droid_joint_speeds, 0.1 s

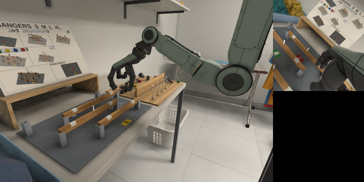R joints -13 -4 122 13 -82 -17, 497 167 110, 1 4 -100, 84 54 3, 55, tips 19 19 148, 31 93 150, 8 93 149, -13 48 80. Torso joints 683. Base. Camera -43 576 346, 68 -64 -36, -68 -73 2

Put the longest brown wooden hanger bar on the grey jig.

[0.74, 0.23, -0.21, 0.68, -0.43, -1.15, 0.52, 0.000, 0.000, 0.000, 0.000, 0.000, 0.000, 0.000, 0.000, 0.000, 0.000, 0.000, 0.000, 0.000, 0.000, 0.000, 0.00]
